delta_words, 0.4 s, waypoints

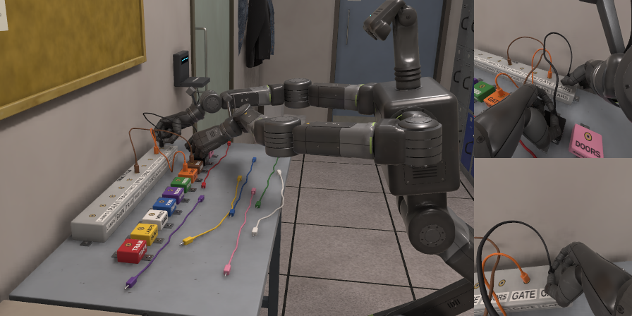R -253 493 1589, -36 74 -57, -87 -4 50, 3, tips 18 33 107, 18 57 109, 6 45 62, -10 43 56, -22 42 51. L -133 513 1574, -36 74 57, 86 3 51, 3, tips 18 -33 107, 19 -57 109, 6 -45 63, -10 -43 56, -22 -42 51. Base. Camera 1376, 0 32 95, 100 -1 0

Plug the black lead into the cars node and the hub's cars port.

R left 2 up 17 near 6 tipnear 1 tipright 2 open 8t500494500i499507499m500499504r500499504l500499503 L up 17 away 3 tipaway 1 tipright 2 open 7t500506500i499494499m500501504r500502503l500500502 B500500500
